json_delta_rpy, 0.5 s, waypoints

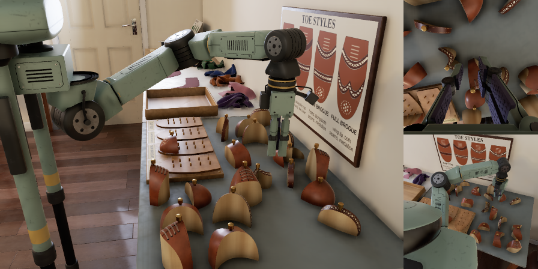R 695 -220 956, -1 1 -100, -35 -94 0, 26. Base. Camera 309 -907 1312, 25 89 -39, 96 -28 -1

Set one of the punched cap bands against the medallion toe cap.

{"arm": {"position": {"x": 54.6, "y": -99.1, "z": -10.0}, "rotation": {"roll": -0.5, "pitch": -0.7, "yaw": 47.9}}, "base": {"forward": -0.2, "left": 0.3, "turn_left": 0.0}}
